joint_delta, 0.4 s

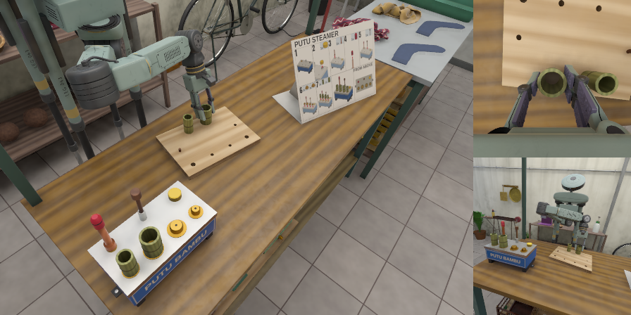R joints 40 107 -81 145 -90 88 111, 529 154 70, 32 -3 -95, -8 -100 0, 42. Torso joints 618. Base. Camera 1125 -448 781, -39 54 -75, 76 65 7

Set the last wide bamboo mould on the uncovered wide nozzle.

R539521590471581531456494 B500500500
